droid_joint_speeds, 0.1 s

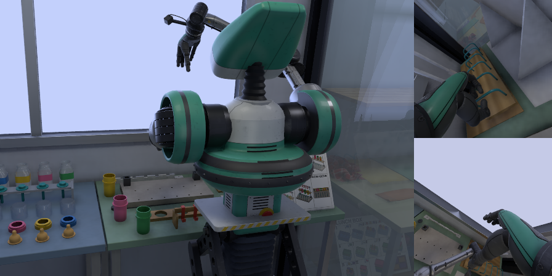R joints 125 7 -80 69 -100 96 -119, 516 61 514, 0 0 -100, 100 0 0, 96, tips 15 -12 123, 21 106 124, 4 106 125, -13 107 122, -28 104 102. L joints 71 -4 -73 45 89 -60 -52, 531 -153 85, 1 -1 -100, 0 100 -1, 6, tips 17 -32 107, 18 -62 108, 6 -43 74, -10 -40 66, -21 -39 60. Torso joints 290. Base. Camera -945 484 724, 89 -33 -31, -32 -94 6

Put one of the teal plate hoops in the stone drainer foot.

[0.00, 0.00, 0.00, 0.00, 0.00, 0.00, 0.00, 0.00, 0.000, 0.000, 0.000, 0.000, 0.000, 0.000, 0.000, 0.000, 0.000, 0.000, 0.000, 0.000, 0.000, 0.000, 0.000, -0.01, -0.02, 0.01, -0.05, 0.00, 0.00, -0.04, 0.97, 0.000, -0.025, 0.007, 0.000, 0.027, 0.000, 0.000, 0.000, 0.000, 0.000, 0.000, 0.000, 0.000, 0.000, 0.000, 0.000, 0.000, 0.000, 0.00]
